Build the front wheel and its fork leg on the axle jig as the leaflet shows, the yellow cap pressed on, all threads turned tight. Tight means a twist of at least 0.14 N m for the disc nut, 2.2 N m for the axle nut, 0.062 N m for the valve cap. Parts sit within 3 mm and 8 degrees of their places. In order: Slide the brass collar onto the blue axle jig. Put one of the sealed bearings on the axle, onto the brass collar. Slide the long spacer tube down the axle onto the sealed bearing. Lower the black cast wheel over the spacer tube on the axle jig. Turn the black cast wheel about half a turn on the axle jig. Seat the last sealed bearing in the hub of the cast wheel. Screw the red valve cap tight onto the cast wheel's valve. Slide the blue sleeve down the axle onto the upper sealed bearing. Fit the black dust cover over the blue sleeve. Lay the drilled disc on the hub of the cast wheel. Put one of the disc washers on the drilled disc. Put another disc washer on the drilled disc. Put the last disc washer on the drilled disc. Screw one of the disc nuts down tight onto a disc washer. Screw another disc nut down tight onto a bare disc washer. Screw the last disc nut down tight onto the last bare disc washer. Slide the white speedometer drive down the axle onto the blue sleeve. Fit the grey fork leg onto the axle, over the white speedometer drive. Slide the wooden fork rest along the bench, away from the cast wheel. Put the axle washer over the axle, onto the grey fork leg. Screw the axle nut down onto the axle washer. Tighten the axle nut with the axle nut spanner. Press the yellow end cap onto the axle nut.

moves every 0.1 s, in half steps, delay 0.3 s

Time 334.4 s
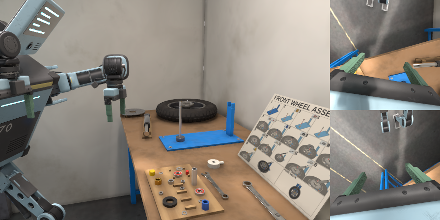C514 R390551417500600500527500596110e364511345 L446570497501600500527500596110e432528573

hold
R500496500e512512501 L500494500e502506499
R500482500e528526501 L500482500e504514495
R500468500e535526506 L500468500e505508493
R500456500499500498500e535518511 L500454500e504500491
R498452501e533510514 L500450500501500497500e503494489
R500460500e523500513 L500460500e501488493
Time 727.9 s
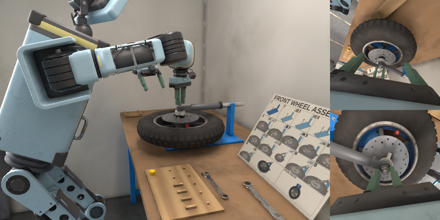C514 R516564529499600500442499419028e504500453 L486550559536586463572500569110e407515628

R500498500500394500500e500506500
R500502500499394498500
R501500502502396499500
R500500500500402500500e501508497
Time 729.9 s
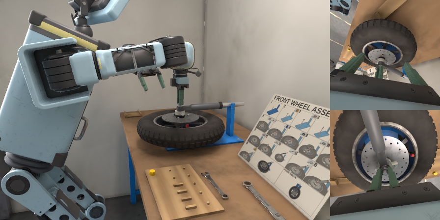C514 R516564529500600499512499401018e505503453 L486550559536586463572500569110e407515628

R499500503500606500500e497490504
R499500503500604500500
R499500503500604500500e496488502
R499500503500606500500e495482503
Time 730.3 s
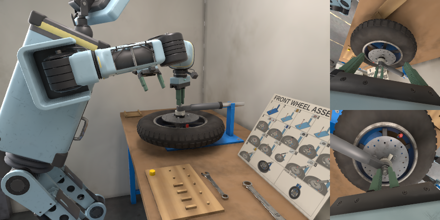C514 R516564529500600499436499423018e505501453 L486550559536586463572500569110e407516628

R500500504500606500500
R500500504500606500500e494484501
R502500504502606499500
R502500504502604499500e495482503
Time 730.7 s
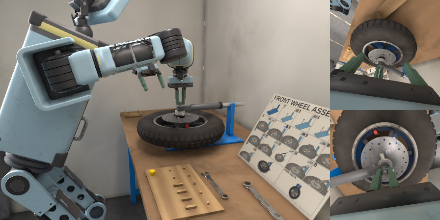C514 R516564529500600499400500492018e504498453 L486550559535586463572500569110e407516628

R502500504500604500500
R502500504500606500500
R502500504502606499500e492482506
R502500504502606499500
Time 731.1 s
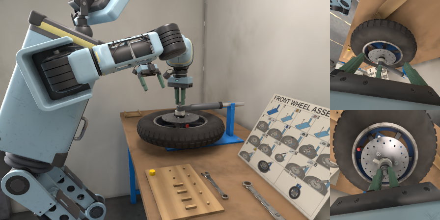C514 R516564529500600499425501566018e503495454 L486550559536586463572500569110e407516628

R502500504500606500500e490482507
R502500504500606500500
R501500502500604500500e490482507
R501500502500604500500
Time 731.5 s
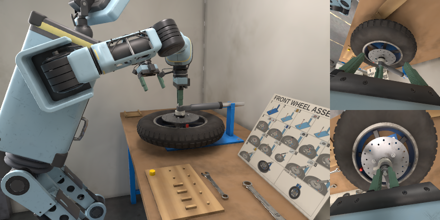C514 R516564529500600499496501600018e501492455 L486550559536586463572500569110e407516628

R501500502499606498500e486478512
R501500502500598500500
R501500502500560500500
R501500502500522500500
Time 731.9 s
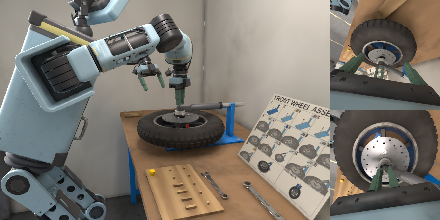C514 R516564529500600499569501572018e499488457 L486550559536586463572500569110e407516628

hold
hold
R501500502500498500510
hold
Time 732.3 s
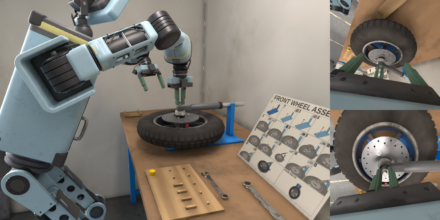C514 R516564529500600499591501541018e498486458 L486550559536586463572500569110e407516628

R500500500
hold
R499500498500492500500
R500500500500456500500e503504496
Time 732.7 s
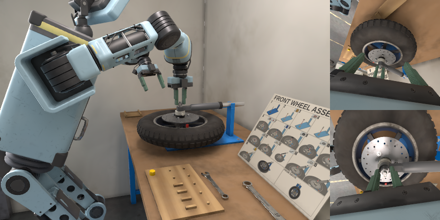C514 R516564529500600499591501542028e498486459 L486550559536586463572500569110e407516628

R500500500500416500500
R500500500500398500500
R502500499500394500500e510518493
R502500499500394500500
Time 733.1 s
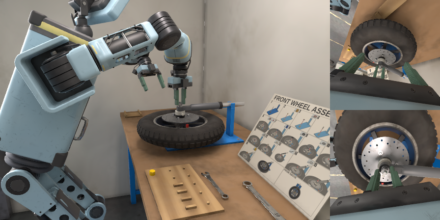C514 R516564529500600499579501562028e498486458 L486550559536586463572500569110e407516628

R500500500502396499500
R500502500502396499500e509514491
R500500500500394500500
R500500500500394500500
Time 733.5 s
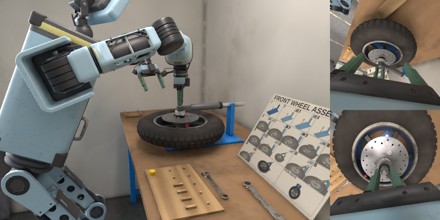C514 R516564529500600499510501600028e501490456 L486550559536586463572500569110e407516628

R499504498500396500500e507516496
R500498500502396499500
R500498500499394498500
R500500500499394498500e503510496
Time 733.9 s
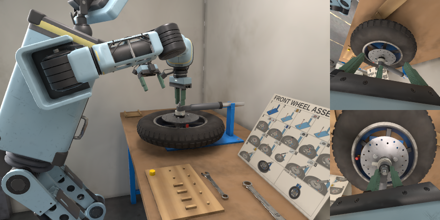C514 R516564529500600500435500576028e503495455 L486550559535586463572500569110e407515628

R500502500500394500500
R500500500500394500500
R502500499500396500500e504514498
R500500500500396500500
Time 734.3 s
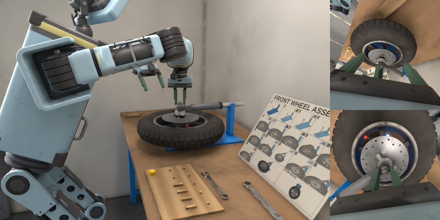C514 R516564529500600500400500506028e504497454 L486550559536586463572500569110e407516628

R500500500502394499500e504510498
R500502500500394500500
R500500500500396500500e501508502
R500500500500396500500
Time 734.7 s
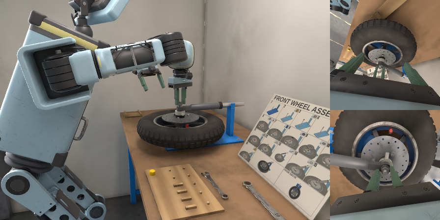C514 R516564529500600500427500432028e505501453 L486550559536586463572500569110e407516628

R500500500502394499500e502506499
R500502500500394500500
R500500500500394500500
R498500501500394500500e501508497
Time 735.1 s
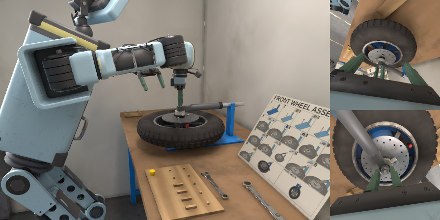C514 R516564529499600499498499400028e505503453 L486550559536586463572500569110e407515628

R500500500502402499500
R500500500500440500500
R500500500500480500500
R500500500
